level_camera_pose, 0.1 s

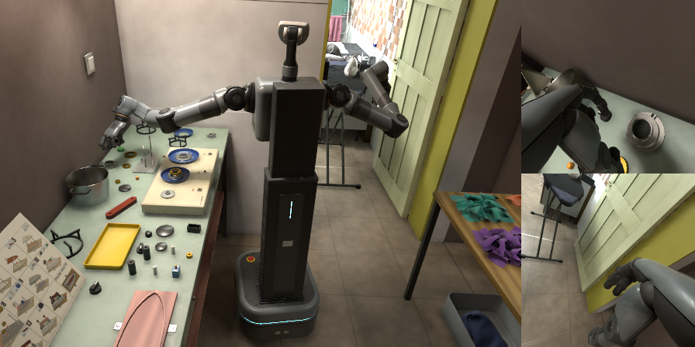R 662 666 1984, 1 100 1, 64 -1 77, 66, tips 17 6 124, 27 88 125, 6 88 125, -13 40 66. L -670 846 1660, 1 100 0, 47 -1 88, 31, tips 17 -14 110, 27 -79 111, 6 -44 75, -13 -40 67. Base. Camera 1762, 2 50 87, 100 -4 0
R665667746501600501564499577066t500500500i500500500m500500500r500500500 L333711665501600500547499588031t500500500i500500500m500500500r500500500 B500500500

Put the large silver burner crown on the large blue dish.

R666667746501600501564499577066 L331719665500600498544501590031m500501500
